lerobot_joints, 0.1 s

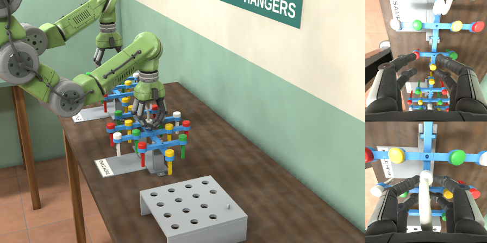R joints -21 8 23 79 123 144 140, 494 -37 958, 0 0 -100, 100 7 0, 22, tips 18 -18 146, 18 20 146, -18 6 142, -18 -6 142. L joints 17 -20 75 58 120 148 -77, 461 314 1035, 0 0 -100, 100 1 0, 40, tips 18 28 147, 18 -28 147, -18 -28 147, -18 28 147. Torso joints 839. Base. Camera 76 -1335 1584, 34 84 -41, 93 -38 0
{"right_j1.pos": -21.0, "right_j2.pos": 8.4, "right_j3.pos": 23.3, "right_j4.pos": 79.3, "right_j5.pos": 123.3, "right_j6.pos": 144.0, "right_j7.pos": 140.4, "right_grip.pos": 18, "right_thumb_x.pos": 18.4, "right_thumb_y.pos": -18.0, "right_thumb_z.pos": 146.0, "right_index_x.pos": 18.4, "right_index_y.pos": 20.1, "right_index_z.pos": 146.2, "right_middle_x.pos": -18.4, "right_middle_y.pos": 5.9, "right_middle_z.pos": 141.7, "right_ring_x.pos": -18.4, "right_ring_y.pos": -6.0, "right_ring_z.pos": 141.7, "left_j1.pos": 17.0, "left_j2.pos": -20.2, "left_j3.pos": 75.2, "left_j4.pos": 58.1, "left_j5.pos": 119.6, "left_j6.pos": 148.4, "left_j7.pos": -77.1, "left_grip.pos": 31, "left_thumb_x.pos": 18.4, "left_thumb_y.pos": 27.8, "left_thumb_z.pos": 146.7, "left_index_x.pos": 18.4, "left_index_y.pos": -27.8, "left_index_z.pos": 146.9, "left_middle_x.pos": -18.4, "left_middle_y.pos": -27.8, "left_middle_z.pos": 146.8, "left_ring_x.pos": -18.4, "left_ring_y.pos": 27.9, "left_ring_z.pos": 146.8, "t1.pos": 839.0, "forward.pos": 0.0, "left.pos": 0.0, "turn_left.pos": 0.0}

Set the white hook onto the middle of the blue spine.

{"right_j1.pos": -21.1, "right_j2.pos": 8.5, "right_j3.pos": 22.8, "right_j4.pos": 79.8, "right_j5.pos": 123.1, "right_j6.pos": 144.0, "right_j7.pos": 143.5, "right_grip.pos": 18, "right_thumb_x.pos": 18.4, "right_thumb_y.pos": -19.1, "right_thumb_z.pos": 146.0, "right_index_x.pos": 18.4, "right_index_y.pos": 21.1, "right_index_z.pos": 146.2, "right_middle_x.pos": -18.4, "right_middle_y.pos": 7.0, "right_middle_z.pos": 141.7, "right_ring_x.pos": -18.4, "right_ring_y.pos": -7.0, "right_ring_z.pos": 141.7, "left_j1.pos": 17.0, "left_j2.pos": -20.2, "left_j3.pos": 75.2, "left_j4.pos": 58.1, "left_j5.pos": 119.7, "left_j6.pos": 148.3, "left_j7.pos": -77.1, "left_grip.pos": 31, "left_thumb_x.pos": 18.4, "left_thumb_y.pos": 27.5, "left_thumb_z.pos": 146.7, "left_index_x.pos": 18.4, "left_index_y.pos": -27.9, "left_index_z.pos": 146.9, "left_middle_x.pos": -18.4, "left_middle_y.pos": -27.9, "left_middle_z.pos": 146.7, "left_ring_x.pos": -18.4, "left_ring_y.pos": 27.5, "left_ring_z.pos": 146.8, "t1.pos": 838.9, "forward.pos": -0.1, "left.pos": 0.0, "turn_left.pos": 0.0}
